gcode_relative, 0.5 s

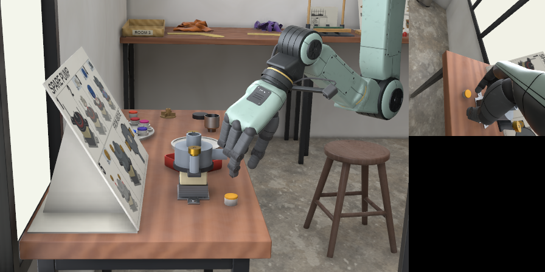R 356 283 74, 20 -14 -97, 55 83 -1, 25, tips 19 26 148, 19 87 150, 8 52 90, -13 49 80. Base. Camera 331 1424 466, 9 -96 -28, -100 -10 2

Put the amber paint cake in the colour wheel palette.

G91 G1 X14.8 Y26.2 Z-27.6 A-0.5 B-0.7 C-0.4 S24.2
